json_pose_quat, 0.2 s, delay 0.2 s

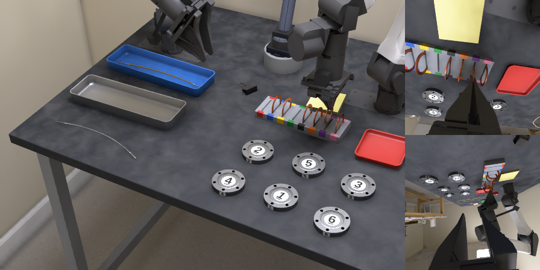R 291 -55 180, 0 82 -58, -100 -4 -4, 30. L 198 208 66, 16 1 -99, -1 100 1, 1. Camera 1346 611 957, -65 -43 -63, -51 86 -5
{"right": {"position": [0.291, -0.055, 0.180], "rotation": [0.333, -0.647, 0.609, 0.317], "gripper": 0.030}, "left": {"position": [0.198, 0.208, 0.066], "rotation": [0.081, -0.005, 0.997, 0.005], "gripper": 0.001}}

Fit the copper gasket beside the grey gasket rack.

{"left": {"position": [0.197, 0.208, 0.060], "rotation": [0.065, -0.008, 0.998, 0.014], "gripper": 0.000}}
